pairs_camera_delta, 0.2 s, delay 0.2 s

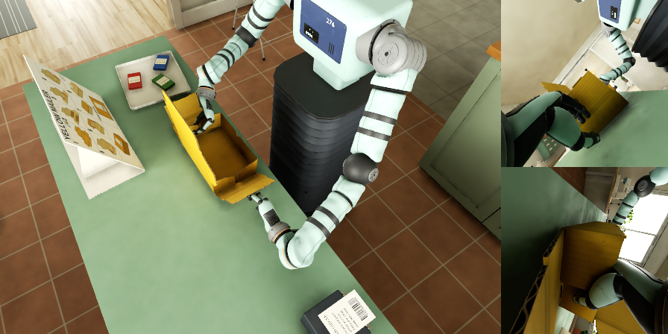R -189 -125 1195, -62 76 19, 61 62 -49, 0, tips 12 31 105, 18 41 105, 4 43 104. L 17 108 1031, -44 -15 89, 38 87 33, 27, tips 13 -20 104, 18 -60 106, 3 -60 105. Base. Camera 1775, -1 -56 -83

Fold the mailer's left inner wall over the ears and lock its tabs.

R: position x=+0 y=+2 z=+2 rotation rx=-0.7 ry=-0.7 rz=+0.5 thumb thumb_x=+1 thumb_y=+14 thumb_z=-5 index index_x=-1 index_y=-8 index_z=-3 middle middle_x=+0 middle_y=-4 middle_z=-2 | L: position x=-9 y=-17 z=-3 rotation rx=+1.4 ry=+0.7 rz=+1.9 grip=+25 thumb thumb_x=+0 thumb_y=+13 thumb_z=+0 index index_x=+0 index_y=-12 index_z=+0 middle middle_x=+0 middle_y=-13 middle_z=+0
